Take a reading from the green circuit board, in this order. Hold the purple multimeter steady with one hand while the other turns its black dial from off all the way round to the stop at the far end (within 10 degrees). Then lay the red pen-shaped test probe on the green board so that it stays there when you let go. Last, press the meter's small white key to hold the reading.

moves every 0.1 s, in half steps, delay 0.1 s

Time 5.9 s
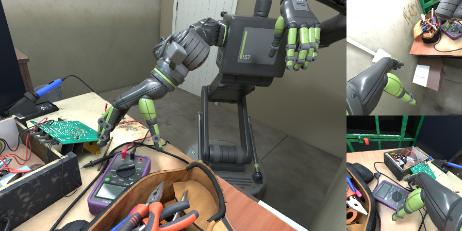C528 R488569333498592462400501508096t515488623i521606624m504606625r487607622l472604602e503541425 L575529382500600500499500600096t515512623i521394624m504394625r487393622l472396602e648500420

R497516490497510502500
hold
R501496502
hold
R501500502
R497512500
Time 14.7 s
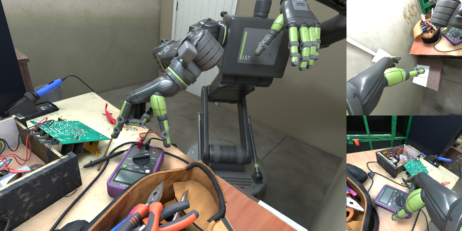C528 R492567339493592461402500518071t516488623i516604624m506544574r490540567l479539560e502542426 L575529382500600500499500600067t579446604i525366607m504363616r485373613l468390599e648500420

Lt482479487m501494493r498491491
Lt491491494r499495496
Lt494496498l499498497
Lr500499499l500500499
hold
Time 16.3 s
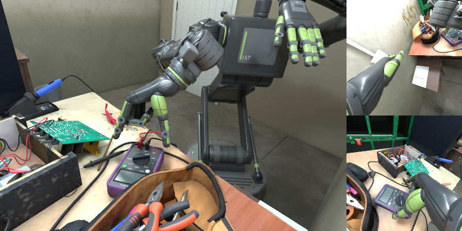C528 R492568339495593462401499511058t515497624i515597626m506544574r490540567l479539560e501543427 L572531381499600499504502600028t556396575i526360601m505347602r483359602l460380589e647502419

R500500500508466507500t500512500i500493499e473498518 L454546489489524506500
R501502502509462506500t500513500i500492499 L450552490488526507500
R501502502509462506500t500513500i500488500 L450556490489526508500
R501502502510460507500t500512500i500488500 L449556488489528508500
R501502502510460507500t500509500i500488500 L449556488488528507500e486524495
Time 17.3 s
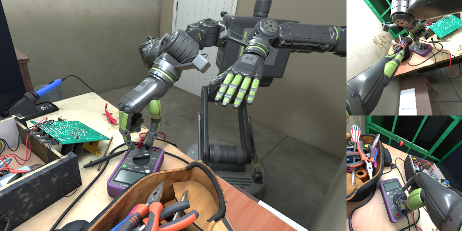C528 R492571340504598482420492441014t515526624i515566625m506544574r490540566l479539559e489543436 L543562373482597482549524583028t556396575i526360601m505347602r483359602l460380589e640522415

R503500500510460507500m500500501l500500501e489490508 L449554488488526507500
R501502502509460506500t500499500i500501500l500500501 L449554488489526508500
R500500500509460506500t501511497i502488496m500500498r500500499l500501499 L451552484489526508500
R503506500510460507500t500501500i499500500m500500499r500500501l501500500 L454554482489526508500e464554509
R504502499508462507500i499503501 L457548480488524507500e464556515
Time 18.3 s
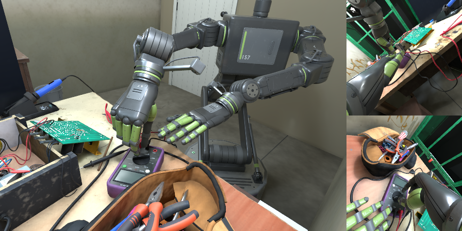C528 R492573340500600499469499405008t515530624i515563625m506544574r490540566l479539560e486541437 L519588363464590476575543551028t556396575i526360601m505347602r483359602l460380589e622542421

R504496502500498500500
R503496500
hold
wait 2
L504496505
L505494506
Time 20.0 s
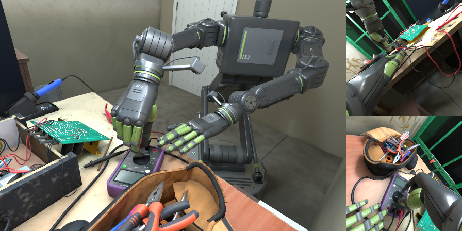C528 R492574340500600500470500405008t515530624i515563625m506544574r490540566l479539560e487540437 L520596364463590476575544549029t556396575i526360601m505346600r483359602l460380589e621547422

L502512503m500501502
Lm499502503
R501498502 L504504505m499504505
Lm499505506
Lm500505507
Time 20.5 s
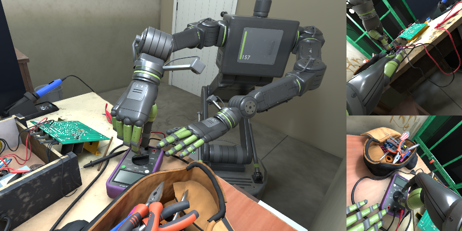C528 R492573340500600500470500405008t515530624i515563625m506544574r490540566l479539560e487541437 L520598364462589475575545549031t556396575i526360601m504342596r483359602l460380589e621548423

Lm500506508
R501502502 L504502505
R501508502 L504504505m500507509
R501512502 L504506505m500508509
R501512502501498502500 Lm500508510
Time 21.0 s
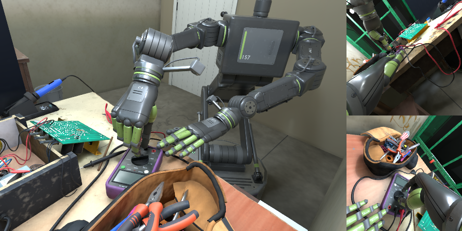C528 R492575340500600500470500405008t515530624i515563625m506544574r490540566l479539560e487541437 L520598364462589475575545549031t556396575i526360601m504342596r483359602l460380589e620548423

R501508502 Lm500509510
R501504502 L503506508m500509510
R501502502498510497500 Lm500510511
R500500503496526491500 Lm501512513
R500500503494534489500
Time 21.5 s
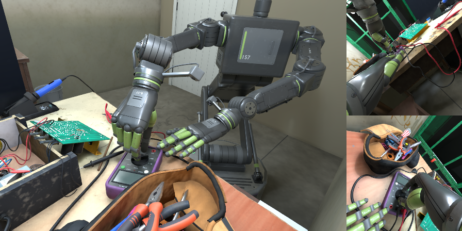C528 R492577340501600499466500406008t515530624i515563625m506544574r490540566l479539560e487543438 L520599364462589475575546548030t556396575i526360601m503343597r483359602l460380588e620549423

R500502503496536491500 Lm501513514
R501502502496536491500 Lm501514514
R501502502494536492500 Lm502515515
R501502504494536492500 Lm502515515
R501502504494536492500
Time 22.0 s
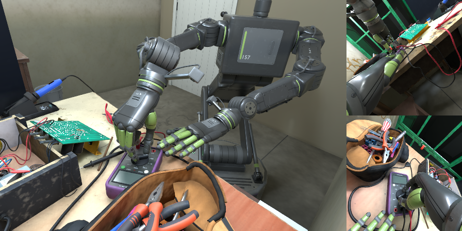C528 R492578340508599493439499421008t515530624i515563625m506544574r490540566l479539560e487544437 L519598364461589475574546548030t556396575i526360601m504345599r483358602l460380588e620549423

R501502504494536492500 Lm502515515
R501502504492536493500 Lm502516515
R502504503494536495500 Lm502516516
R502502503495536496500 L504506509m502517516
R502502503495536496500
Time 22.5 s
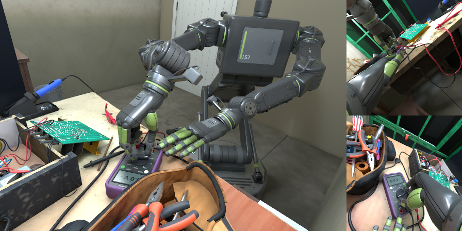C528 R492578340511598481414500449009t515530624i515563625m506544574r490540566l479539560e490546435 L519598363461589475574546548029t556396575i526360601m504345600r483358602l460379588e620549423

R502502503493536498500 Lm502517516l500498497
R502502503493538498500
R502502503495538496500i499500501
R504502505496536498500 L506508508m502517516
R504504505497536500500
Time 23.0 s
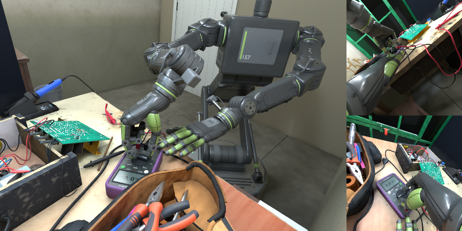C528 R492578340505596472402500482008t515530624i515563626m506544574r490540566l479539560e496547431 L519598363461589475574546548029t556396575i526360601m504346601r483358602l461380588e620548423

R504504505499538498500 L504508509m502517516
R505504504499538498500i499501500 L504508509
R506504501499538498500 Lm502517516
R506504501500538500500i499502500
R506504501500536500500 L506508508
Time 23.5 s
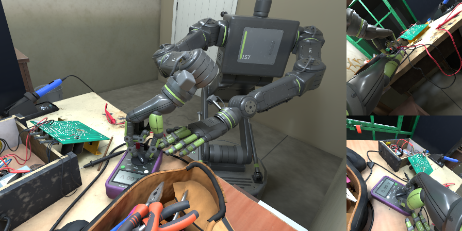C528 R492578340495595469402500517008t515530624i515562626m506544574r490540566l479539560e506545424 L519598363461589475574546548029t556396575i526360601m504346602r483358602l461380588e620548423

R505504504502536499500i499502500
R505504504502526499500 L504508509
R505504504502512499500
Ri499502500
L504508509m502517514
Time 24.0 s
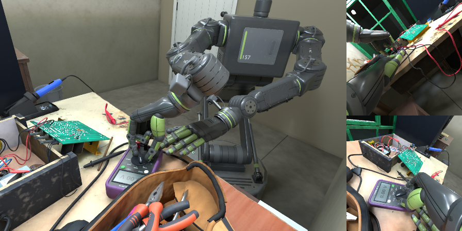C528 R492578340487595471408500539008t515530624i515562625m506544574r490540566l479539560e514542420 L520597363461589475574546548028t556396575i526360601m504347602r483358602l461380588e620548423

Ri499503500 Lm502516514
L506508508m502516514
R501492502502492499500
R501478502503484498500i499503501 L506508508
R498470501503470498500
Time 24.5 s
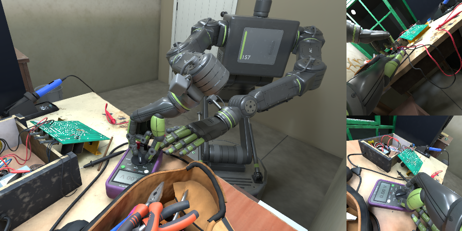C528 R493577340489595471407500536009t515530624i515564625m506544574r490540566l479539560e512542421 L519597363461589475574546548028t556396575i526360601m504347603r483358602l461380588e621548423

R496470501502452499500i500499500 L506506508
R494480499502434499500 Lm502515513
R494488499504422499500
R497494500511418502500i500499500e436504545 Lm502514513
R499496498514416505500 Lm502514513
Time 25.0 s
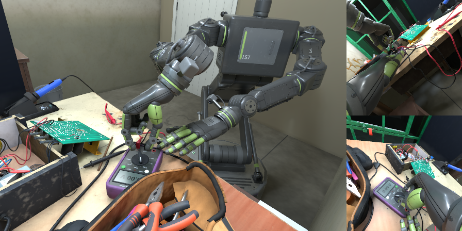C528 R492573340504596473401501489009t515530624i515564625m506544574r490540566l479539560e498545429 L519597363461589475574546548028t556396575i526360601m504348603r483358602l461380588e621548423

R501496494513414508500
R502496496516414511500 Lm502514513
R503496498515416516500 Lm501513512
R503496498513416520500e488486507
R504496499513416528500
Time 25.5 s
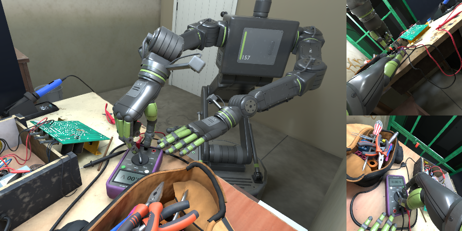C528 R492573340509599494439501421008t515530624i515563625m506544574r490540566l479539560e489544435 L519597363461589475574546549028t556396575i526360601m505348603r483358602l461379588e621548422

R507496500509414536500
R511498502504414542500
R508500504499416546500 Lm501512511
R506500508492416543500
R504500509487416540500e470504533
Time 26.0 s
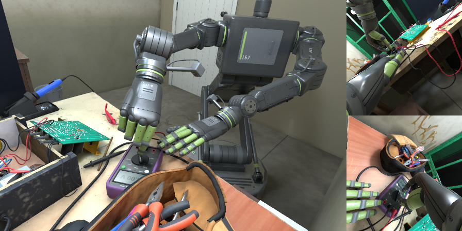C528 R493573340476597496515500401008t515530624i515563625m506544574r490540566l479539560e487542437 L520597363461589475574546548028t556396575i526360601m504347603r483358602l461379588e621548422

R503500510483416530500
R500500510482416523500
R497502510484418515500 Lm502511511
R495506506486420508500
R494506505492424503500
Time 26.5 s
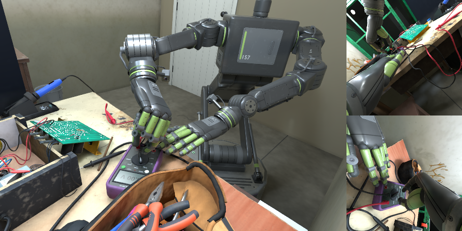C528 R492573341472585455585500447008t515530624i515563625m506544574r490540566l479539560e480545445 L520597364462589475574546549028t556396575i526360601m504347602r483358602l461379588e621548422

R497502502498430501500
R501498502500448500500
R504496502500474500500
Lm501511511
hold
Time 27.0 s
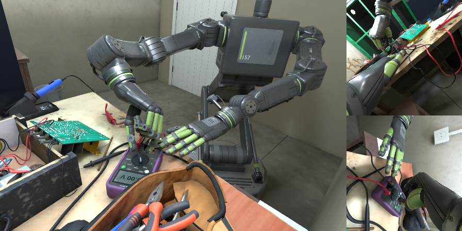C528 R492574340495584446599499489008t515530624i515563625m506544574r490540566l479539560e487542437 L520597363462589475574546549028t556396575i526360601m505347602r483358602l461379588e621548422

hold
Lm501511510
R500500503
R498506504
R495514506498500501500
R498518507497498500500
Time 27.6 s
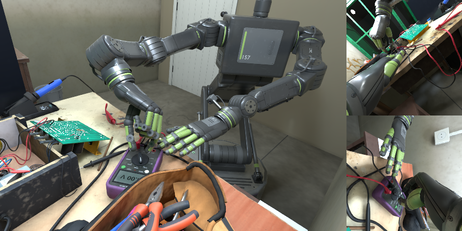C528 R492575341494584446599499489008t515530624i515563625m506544574r490540566l479539560e487543437 L520597364462589475574546549028t556396575i526360601m505347602r483358602l461379588e621548422

R501516504497498500500
R502510503
R503504500498502501500
R503502500498516501500 Lm501511511
R504502502498530501500
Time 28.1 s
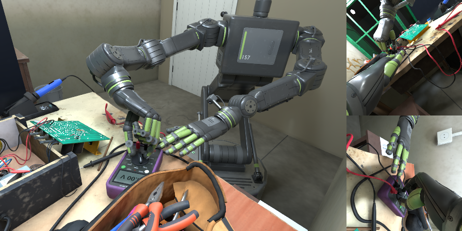C528 R491579341494583444599499489008t515530624i515563625m506544574r490540566l479539560e486545439 L520597364462589475574546549028t556396575i526360601m504347602r483358602l461379588e621548422

R504502502498536501500
R504502499500538500500
R504502499503538500500
R504502499504538499500
R504502499506538498500
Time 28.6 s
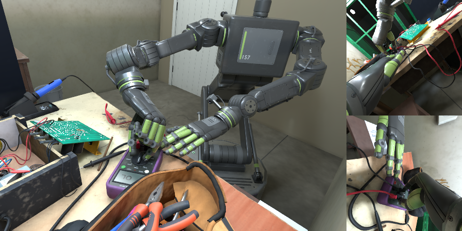C528 R492579341477583449591500458008t515530624i515563625m506544574r490540566l479539560e480548446 L520597364462589475575546549029t556396575i526360601m504347602r483358602l461379588e621548422

R502502499506538498500
R502502499506538495500
R502502499508538494500
R500502497508538494500
R500502497510538493500
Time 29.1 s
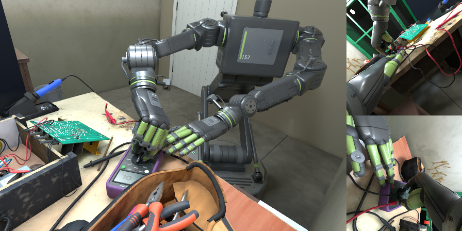C528 R492579341465586464571499430008t515530624i515563625m506544574r490540566l479539560e480547447 L520597364462589475575546549029t556396575i526359601m504347602r483358602l461379588e621548423

R500502497510536490500
R498504497510536490500
R498504497509536488500
R496502498508536487500i500502501 Lm502511511
R494504499508536487500
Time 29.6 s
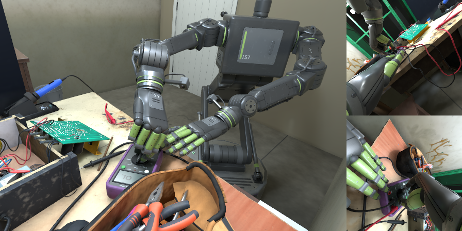C528 R493579340465592482544499410008t515530624i515562625m506544574r490540566l479539560e483546442 L520597364462589475575545549029t556396575i526359601m504347602r483358602l461379588e621548423

R496504501508536487500
R496506501508534484500
R494506499507534482500
R496506501504534482500i499502500
R496506501504534482500i499503500
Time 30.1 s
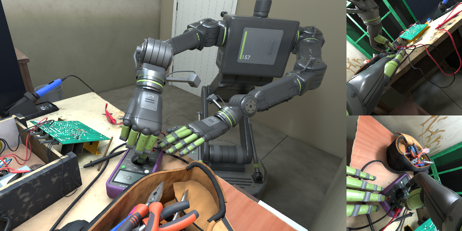C528 R492578340477597497510500400008t515530624i515562625m506544574r490540566l479539560e487546438 L520597364462589475575545549029t556396575i526359601m504346602r483358602l461379588e621548423

R497506502503534480500 L503508508
R497504502501534482500
R497504502500534483500 L503506508
R495506504498534481500 Lm502512512
R495506504498534484500i499503501 L505506506
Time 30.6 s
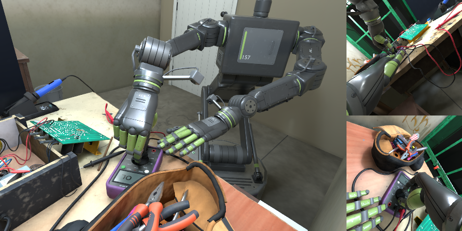C528 R492578340495600501479500402008t515530624i515563625m506544574r490540566l479539560e488547437 L520597364462589475574546549029t556396575i526359601m504346602r483358602l461379588e621548423

R496506505499536486500
R498508504499536488500
R498508504497538490500
R498508504497538490500i499503501
R498508507496538491500
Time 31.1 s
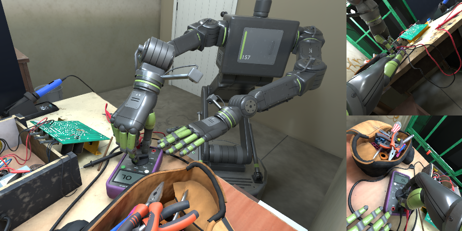C528 R492578340506600496451500413008t515530624i515563625m506544574r490540566l479539560e489548437 L520597364462589475574546549029t556396575i526359601m504346602r483358602l461379588e621548423

R499508506497538492500 Lm502513512
R499508506497538492500
R501508504497536492500
R501508504496534495500
R499508506499522496500
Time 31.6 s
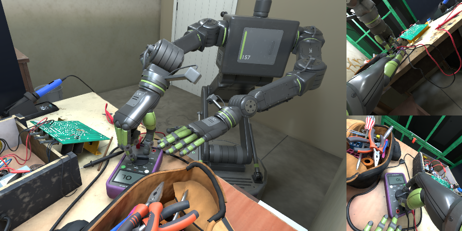C528 R492578340511599487425500434008t515530624i515563626m506544574r490540566l479539560e490550436 L520597364462589475574546549029t556396575i526359601m505347602r483358602l461379588e621548423

R499508506
hold
R499508506503502500500
hold
Lm501512512
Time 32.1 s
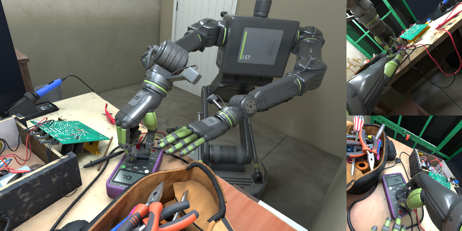C528 R492578340511598484419500442009t515530624i515564626m506544574r490540566l479539560e491550435 L520597364462589475574546549029t556396575i526359601m505347602r483358602l461379588e621548423

R498506504504500499500
R500494503506492501500i500501500
R500478503507486502500
R500454503
R501442502503498500500i500499500
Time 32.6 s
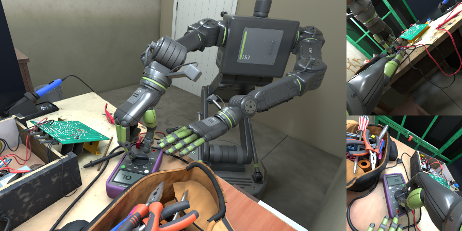C528 R491574340511599488422501437009t515530624i515564626m506544574r490540566l479539560e491548435 L520597364462589475574546548029t556396575i526359601m504347602r483358602l461379588e621548423

R503460500
Lm501512511
hold
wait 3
Rt500499500i500502500
Rt500490502i499512502
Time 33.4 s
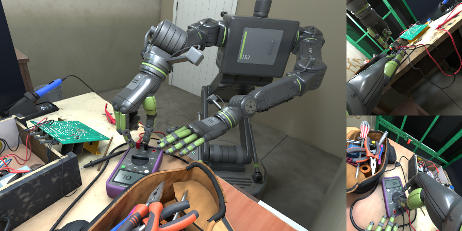C528 R491569340511599489422502437009t515530624i515564626m506544574r490540566l479539560e492545433 L520597364461589475574546548028t556396575i526359601m504347602r483358602l461379588e621548423

Rt500475502i499527501
Rt500465499i500534498
Rt501471498i501527497
Rt500481497i501516497
Rt500491498 Lm501511511
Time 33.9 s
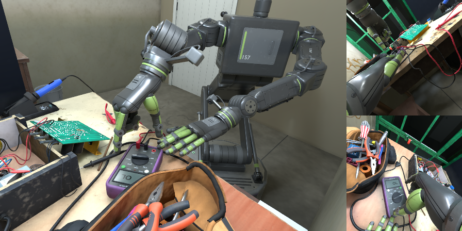C528 R491569340511599489422502437067t516491624i515604624m506544574r490540566l479539560e492545433 L520597364462589475574546548028t556396575i526359601m504347602r483358602l461379588e621548423

hold
hold
R494496515501500502500t500511501i500489501
R487494530504502505500i500488501
R478492541505504506500t500513500i500488499
R474492549506504505500t500510496i500488489
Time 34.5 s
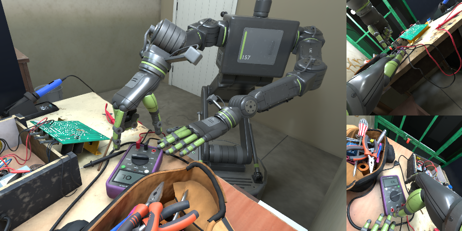C528 R489569344509599490422501438055t515498624i515593625m506544574r490540566l479539560e488546437 L520597364462589475574546548029t556396575i526359601m504346602r483358602l461379588e621548423

R469492556508506507500t500511489i501486483
R469492558509506508500t501512483i501489485
R469492558509506508500t501510487i501490493e466490535
R469496558508506507500t501512492i501490498
R470500560506504505500t500510498i500495500
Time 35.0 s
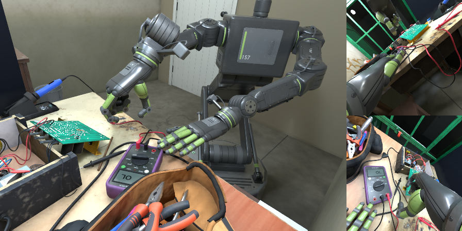C528 R480567360501600497418499442027t517517608i517573608m506544574r490540566l479539560e479545447 L520597364462589475574546548029t556396575i526359601m504346602r483358602l461379588e621548422

R470506560504504502500t501509499i501495500
R469510558503504500500t499498499i500498499r500500499l500500499 Lm501512512
R468514557503504500500t500502498i501493497m500500497r500500497l500500498
R468516557500504500500t500501500i500498500m500499500r499500500l499500500
R469516558500504500500i500500501m500500501l500500501
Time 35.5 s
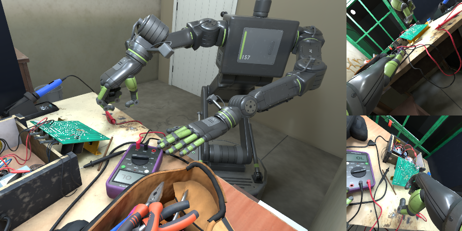C528 R471571376500600500416500445014t517525606i518565606m506544573r490540565l479539559e470544462 L520597364462589475574546548029t556396575i526359601m504347602r483358602l461379588e621548422

R469516558500504500500i500499501r500500501l500500501
R470516557500504500500t501506498i501494498m500501498r500501498l500501498
R471518554500504500500t500502500i500499500m500501500r500501500l500500499
R471522552500504500500i499503501m500500501r500500501l500500501
R475524546500504500500t500498501
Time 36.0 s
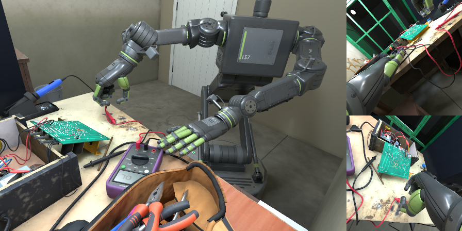C528 R463576390500600500414499448008t517530605i518562606m506544573r490541565l478539558e465539476 L520597364462589475574546548029t556396575i526359601m504347602r483358602l461379588e621548422

R482526539500504500500 Lm502512511
R484528529
R487528522500502500500
R490524517
R495520514500502500500
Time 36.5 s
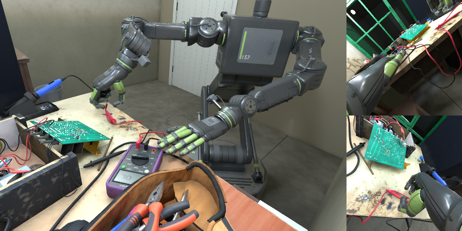C528 R457584400500600499413500451012t517528606i517566608m506544575r490540566l478539560e462530488 L520597364462589475574546549029t556396575i526359601m504347602r483358602l461379588e621548422

R499510508
R500502503
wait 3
Lm502512512
R502496499
hold
R502498499
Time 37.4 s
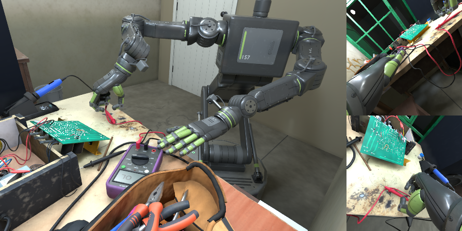C528 R457587401500600500412500452012t517528606i517566608m506544575r490540566l478539560e462530489 L520597364462589475574546549029t556396575i526359601m504347602r483358602l461379588e621548422

hold
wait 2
R502498503500498500500t500502499i500498499l501500499
R505500506500494500500t501505498i501495498m500500498r500500498l501500498
R506500508500492500500t500502499i500498499m500500499r500500499l500500499
R507500510501492502500t500504499i500496499m500500498r500500498l500500499
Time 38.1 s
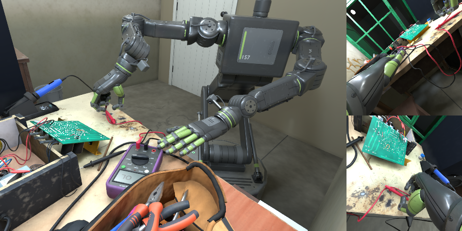C528 R457587402500600499414500449007t518531605i518563606m506544573r490540565l479539559e462528490 L520597364462589475574546549029t556396575i526359601m504347602r483358602l461379588e621548422

R509502508t500498501i500500501m500500501r500500501l500500501
R510502507500498500500i500501501
R510500507t500498501
R510502507
R510506503 Lm501512511
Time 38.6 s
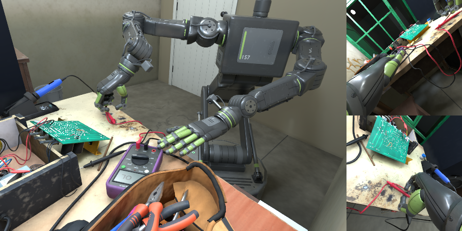C528 R459588404500600500415500447009t518530606i518564607m506543574r490540566l479539560e462526491 L520597364462589475574546549029t556396575i526359601m504347602r483358602l461379588e621548422

R504506499
R498502497
R492500496
R492502496
R494504495
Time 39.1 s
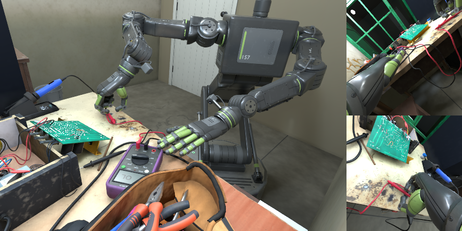C528 R459590403500600500416500447009t518530606i518564607m506544574r490540566l479539560e462527491 L520597364462589475574546549029t556396575i526359601m504347602r483358602l461379588e621548422

R494504495
R495504496
R496506498
R496508498
R499508498 Lm502511512
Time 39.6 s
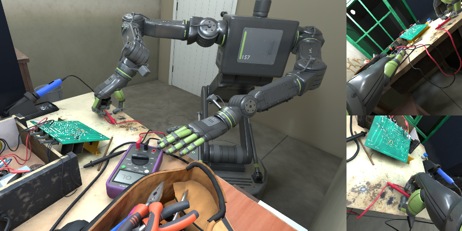C528 R457591402500600500416500447009t518530606i518564607m506544574r490540566l479539560e462528490 L520597364462589475574546549029t556396575i526359601m504347602r483358602l461379588e621548422

R503508500
R503508500
R501508502 Lm502510511
R501498502 Lm502511511
hold
